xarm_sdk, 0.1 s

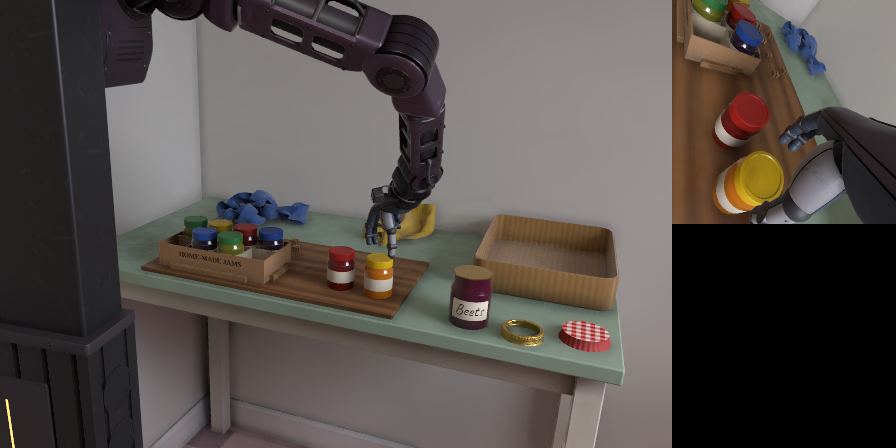R 373 -397 912, 0 1 -100, 78 62 1, 65, tips 12 1 105, 20 78 105, 6 78 105, -8 34 55, -18 33 50. Base. Camera -751 -594 1315, 92 24 -30, 26 -97 3
arm.set_servo_cartesian([372.9, -397.4, 911.9, 179.6, -0.2, 128.5])
arm.set_gripper_position(681)
arm.move_thumb(12.1, 0.7, 104.6)
arm.move_index(20.0, 77.6, 105.3)
arm.move_middle(5.6, 78.2, 105.1)
arm.move_ring(-8.4, 33.6, 55.5)
arm.move_little(-17.9, 32.6, 50.1)
base.move(0.0, 0.0, 0.0)

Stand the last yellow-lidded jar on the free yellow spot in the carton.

arm.set_servo_cartesian([371.7, -395.4, 896.5, 180.2, -0.1, 128.5])
arm.set_gripper_position(578)
arm.move_thumb(13.1, 5.7, 104.5)
arm.move_index(20.0, 72.6, 105.3)
arm.move_middle(5.6, 73.2, 105.1)
arm.move_little(-17.7, 32.7, 50.2)
base.move(-0.2, -0.1, 0.0)
